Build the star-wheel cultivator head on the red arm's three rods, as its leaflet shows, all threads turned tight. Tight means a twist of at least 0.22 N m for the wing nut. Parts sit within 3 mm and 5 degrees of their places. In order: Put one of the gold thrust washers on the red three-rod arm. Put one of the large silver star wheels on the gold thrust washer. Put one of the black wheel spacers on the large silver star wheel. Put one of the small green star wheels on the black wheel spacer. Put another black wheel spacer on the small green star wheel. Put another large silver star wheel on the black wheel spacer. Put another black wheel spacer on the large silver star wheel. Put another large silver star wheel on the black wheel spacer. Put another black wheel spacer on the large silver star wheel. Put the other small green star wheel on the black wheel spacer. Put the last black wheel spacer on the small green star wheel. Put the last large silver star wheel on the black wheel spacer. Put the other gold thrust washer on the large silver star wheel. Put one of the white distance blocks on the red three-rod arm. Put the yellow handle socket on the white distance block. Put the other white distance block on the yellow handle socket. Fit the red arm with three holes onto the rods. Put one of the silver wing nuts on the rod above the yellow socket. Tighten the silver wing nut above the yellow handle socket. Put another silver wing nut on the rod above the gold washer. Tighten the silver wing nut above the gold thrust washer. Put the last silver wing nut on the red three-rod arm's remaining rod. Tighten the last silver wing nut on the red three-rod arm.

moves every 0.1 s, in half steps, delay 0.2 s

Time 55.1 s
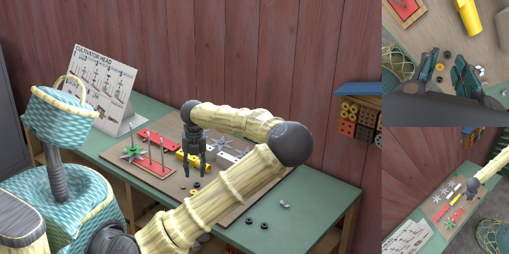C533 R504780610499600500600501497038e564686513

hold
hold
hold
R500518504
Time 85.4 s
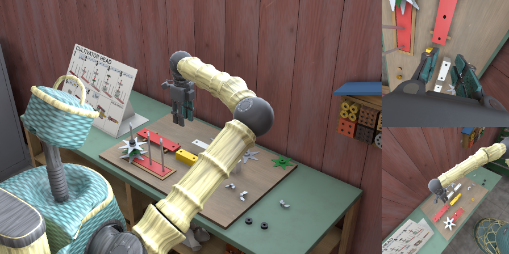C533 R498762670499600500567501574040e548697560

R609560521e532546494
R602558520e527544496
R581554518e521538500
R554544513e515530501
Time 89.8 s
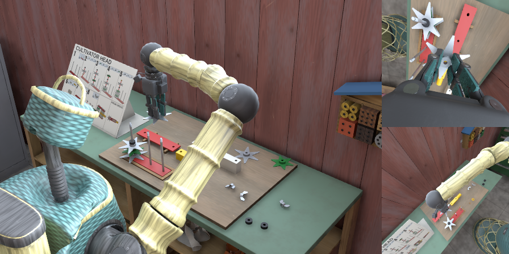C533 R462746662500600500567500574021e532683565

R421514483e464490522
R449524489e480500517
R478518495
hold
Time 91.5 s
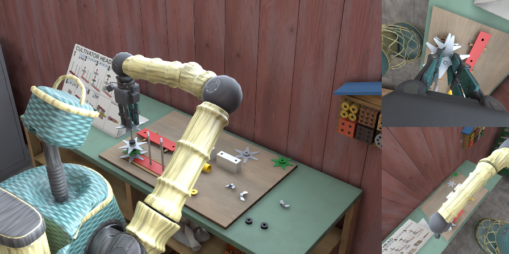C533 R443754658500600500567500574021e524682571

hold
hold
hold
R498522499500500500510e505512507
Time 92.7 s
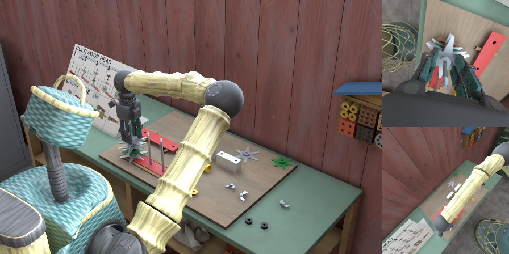C533 R443771658500600500567500574038e526688575

hold
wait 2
R500472500
R502442496
R515424485e511474467
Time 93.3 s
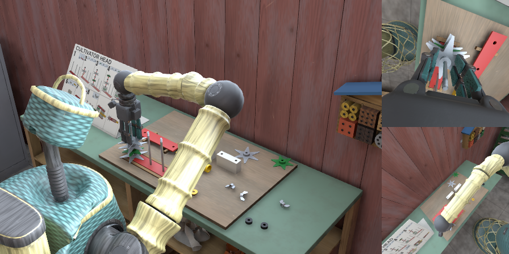C533 R443769658501600500567500574038e525687574

R532428469
R558462449
R578500430e573498426
R587522421e584514422
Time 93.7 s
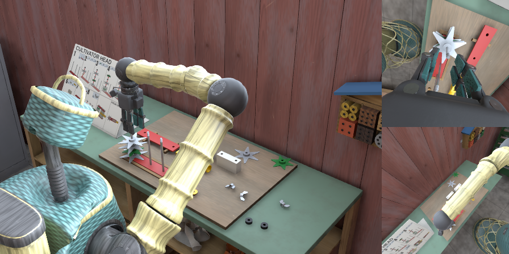C533 R450756652501600501567499574038e531681564

R589526421e581516419
R587524421e576516416
R585524421e572518411
R587526421e566522408
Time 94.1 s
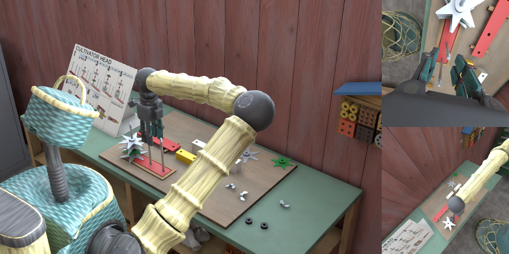C533 R469761635500600501567499574038e549684546

R589526422e564526405
R587526421e561530401
R587526421e558534399
R587524421e552538397
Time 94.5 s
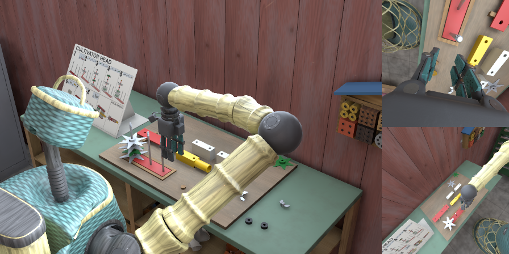C533 R488766617500600501567499574038e563690525

R589524422e548542392
R586524423e543546389
R586526423498498499500e537548388
R587526421e531554385
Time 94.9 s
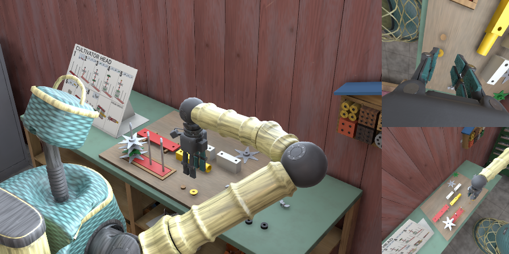C533 R507772600500600501567499574038e574700501

R589524422e525558384
R589524422e519560383
R586526423e512566387
R585524425e506568390
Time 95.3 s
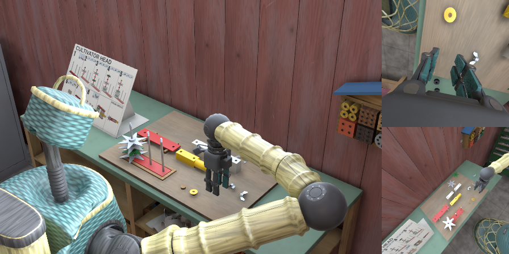C533 R527777583500600501566500575038e580713475

R581524428e501570396
R567526442
R546528461498500499500
R523516483
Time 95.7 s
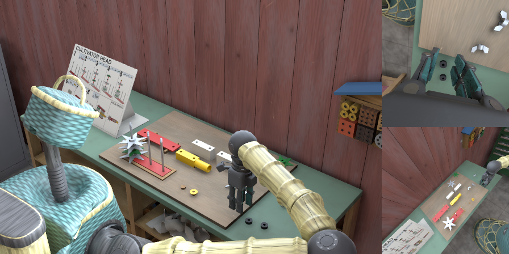C533 R544783568500600501566500575038e580727453

hold
R500500500
hold
hold
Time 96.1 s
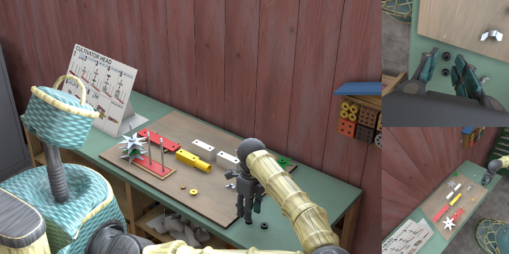C533 R547785565500600500566500575038e580730450

hold
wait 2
R501518503
R502536505
R502540505
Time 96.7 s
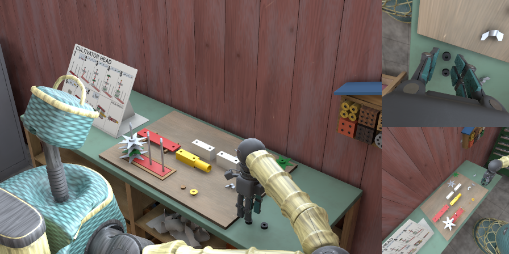C533 R547786565500600500566500575038e580730450

R501532503
R498518499
hold
hold
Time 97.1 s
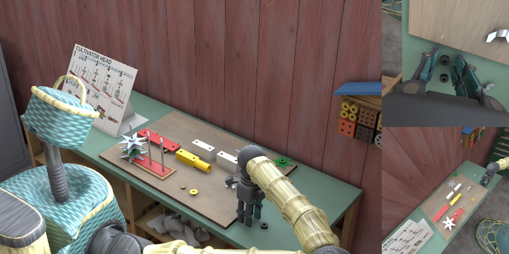C533 R547794566500600500566500575038e581732451

R499498502500500500475
hold
hold
hold
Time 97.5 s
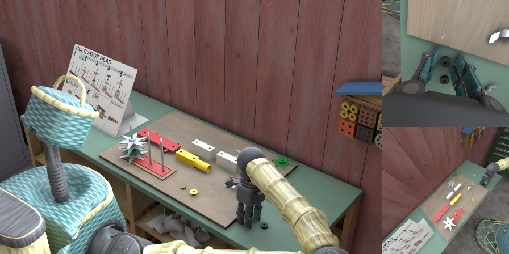C533 R547794566500600500566500575024e581732451

hold
R500500500500500500492
hold
hold
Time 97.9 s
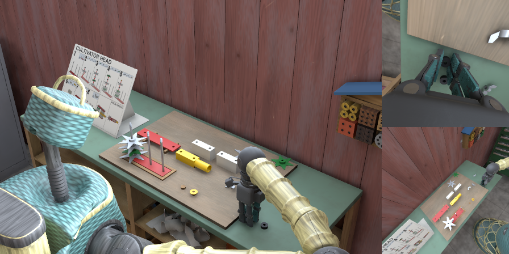C533 R547794566500600500566500575019e581732451

hold
R489476508
R479450518
R457434538e502452551
R437430555
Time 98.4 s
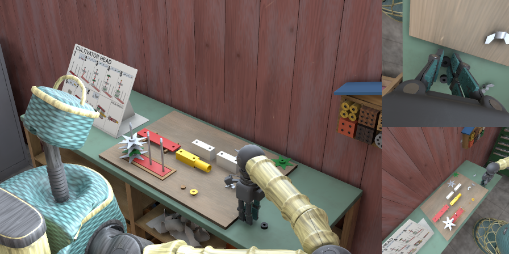C533 R545789568500600500566500575019e581728453

R427434565
R423436568
R422436567e484430594
R422438570e481436596
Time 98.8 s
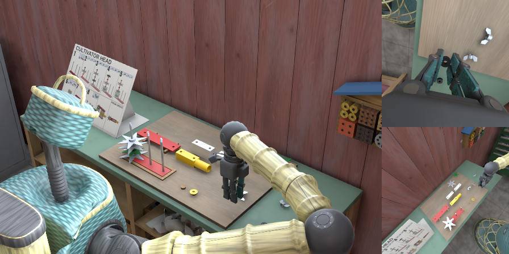C533 R530774581501600500566500575019e579712472

R422438570e476436593
R422438570e468434590
R423438568e463438587
R423440568e459442587
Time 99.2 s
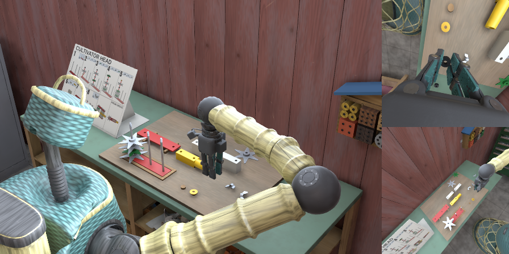C533 R513760596500600500566500575019e574697493

R420446571e455446589
R418452574e450450591
R414468577e448458595
R412482576e446466598
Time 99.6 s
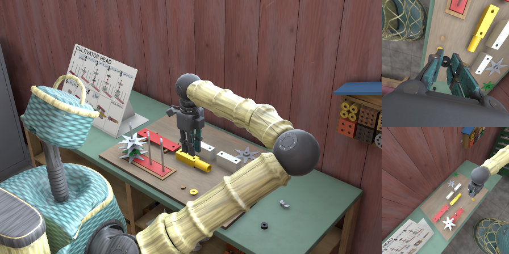C533 R496748611500600499566500575019e563685513

R413494579e443474599
R411500579e439480599
R410504581e435484597
R410502581e432488595
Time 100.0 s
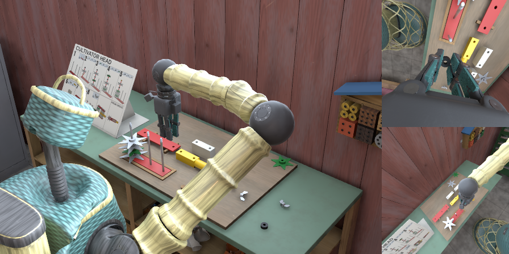C533 R476746628500600499566501575019e550679535

R411502579e429492591
R413502579e426496588
R417504576e427500582
R422508570e431506574
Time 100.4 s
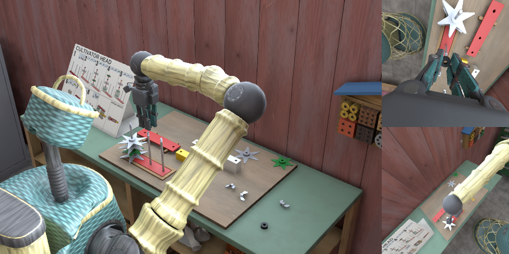C533 R456746646500600499566500575019e534676555

R442516553e450510555
R464522533e471510537
R487516516e489506517
R498506504e498502504
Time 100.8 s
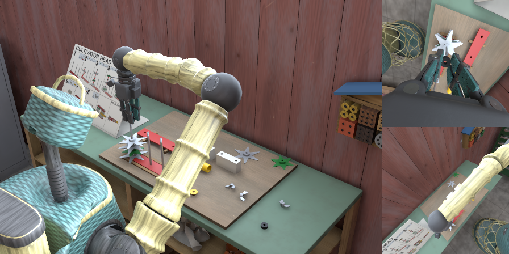C533 R443749658500600499566500575019e522678568

Re503502499
hold
R502502501
R502506501
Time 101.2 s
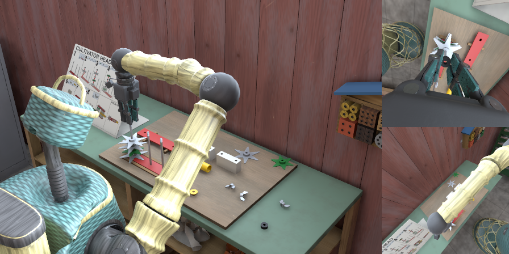C533 R443750658500600500566500575019e522678569

R500508500
R501510498
R500512500
R500512500
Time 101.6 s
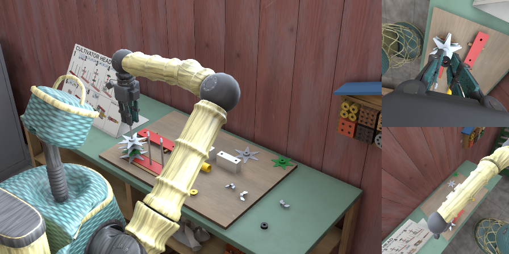C533 R443751658500600500566500575019e522679569

R500510500
R500510500
R500510500
R500512500
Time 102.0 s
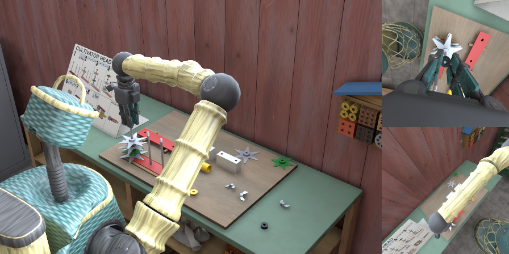C533 R443754658500600500566500575019e523679570

R500510500
R500500500
hold
hold
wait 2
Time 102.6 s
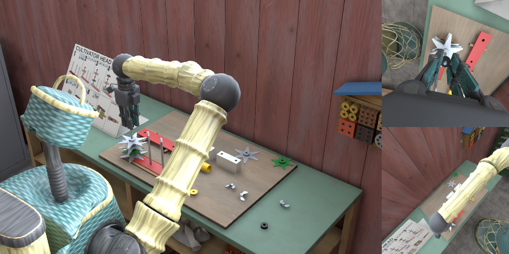C533 R443755658500600500566500575019e522680570

hold
R498500499
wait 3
R501500498
hold
R502500501
hold
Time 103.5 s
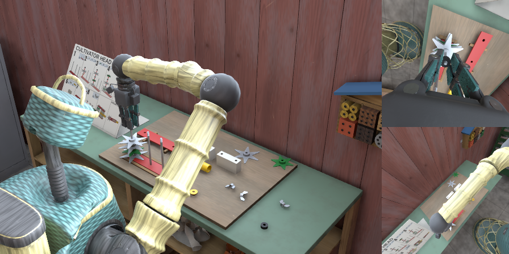C533 R443755658500600500566500575019e523679570

hold
R501500503
R499500502
hold
R498502499
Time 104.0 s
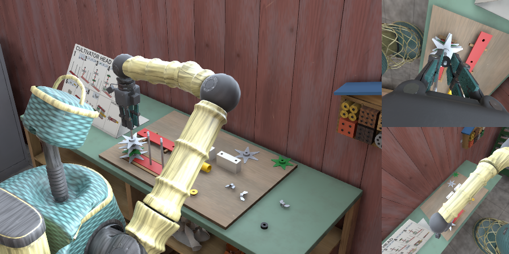C533 R443755658500600500566500575019e522680570

R500504500
R500504500
hold
hold
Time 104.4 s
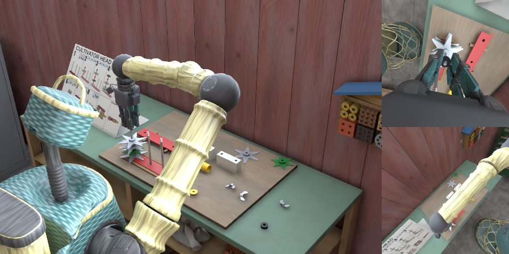C533 R443756658500600500566500575019e522680570

hold
R500518500
R500538500
R500548500500502500500e505516512
R499546497e505518512
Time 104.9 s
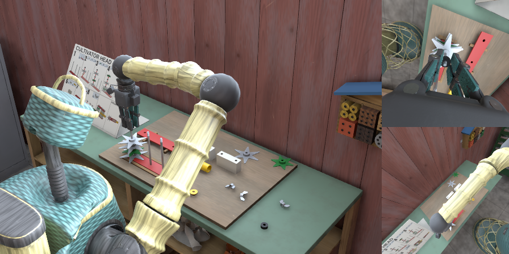C533 R443759658500600500566500575019e522681571

R498536499e504514509
R500524500500500500517
hold
hold
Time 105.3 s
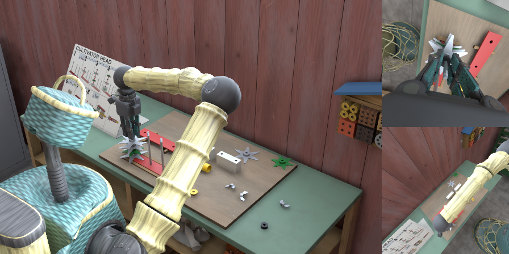C533 R443768658500600500567500574019e523684573

R500500500
hold
hold
hold
R498470499
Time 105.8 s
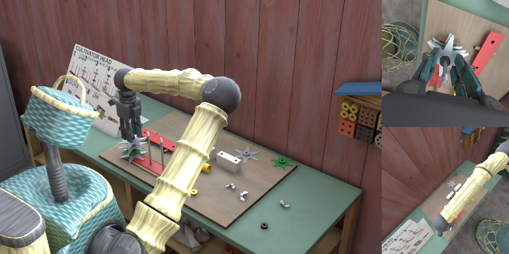C533 R443769658500600500567500574036e523684573

R500440500
R500408500e493472478
R507396499e498472474
R543416496e519480465
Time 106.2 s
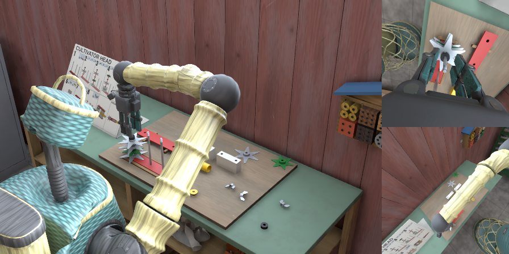C533 R443757658500600500567500574036e522680570

R580450490e544494455
R608490489500500500500e563510454
R615518488e569522455
R613530487e568528457
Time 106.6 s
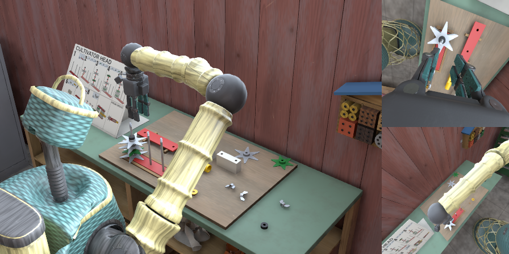C533 R458745656500600500567500574036e531678561

R613532487500500500503e566530456
R616530487500500500503e562530456
R616530487e557530456
R613532487e555530457
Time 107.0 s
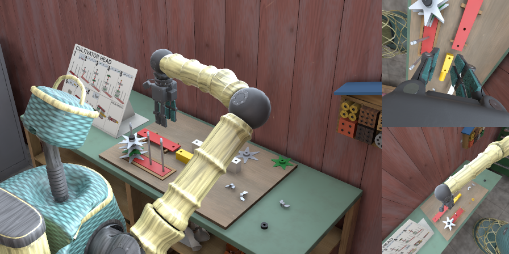C533 R483751654499600500567500574039e546684551

R615532488e552532457
R615530488e547532457
R615530488e545534458
R613530487e541532461
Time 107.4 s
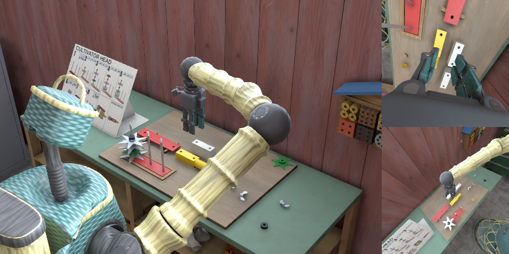C533 R509758651499600500567500574039e557692541

R615530488e537530461
R615530488e535532464
R613530487e532534465
R615530488e529532466
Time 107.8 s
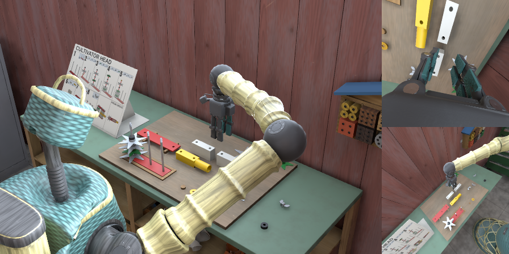C533 R534765648499600500567500574039e566699532

R615530488e527534471
R613530487e525532475
R613530487501500498503e523532478
R613530487e521532482
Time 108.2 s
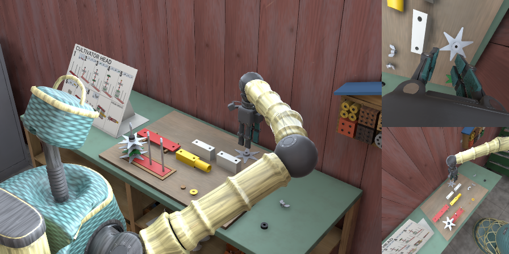C533 R560772645499600500567501574039e572707526

R608530489e517530489
R585530493e513524493
R556528496e508518498
R526516498e504510497
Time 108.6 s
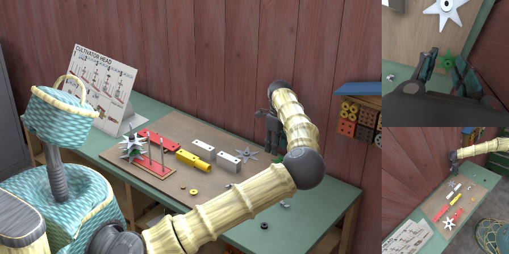C533 R583779643499600500567500574042e576713523

R507504499
hold
R497498501
hold
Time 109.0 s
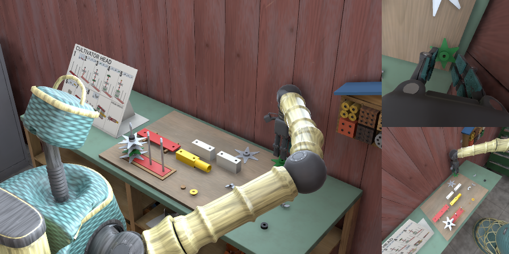C533 R587781642500600500567500574042e577715523

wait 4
R497498501
hold
hold
hold
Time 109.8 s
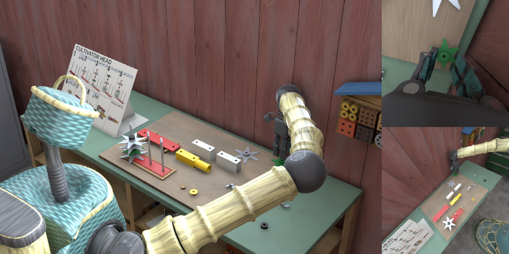C533 R586781642500600500567500574042e577715523

R496520500500502500500
R494538499
R496544498
R498534499e506516501
R498518499e504512500
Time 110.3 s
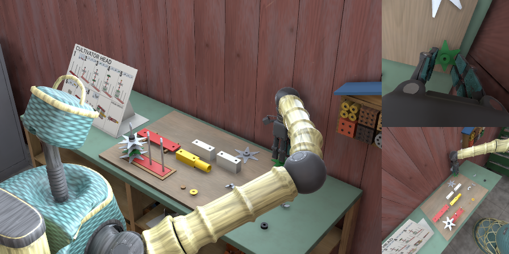C533 R585786642500600500567500574042e577716523

Re502504501
hold
R498498499500500500473
R500500500
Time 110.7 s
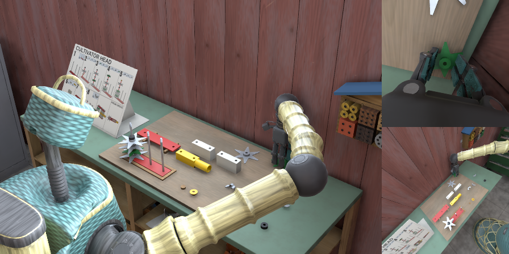C533 R585790642500600500567500574042e578718523

hold
hold
hold
R498500499500500500492
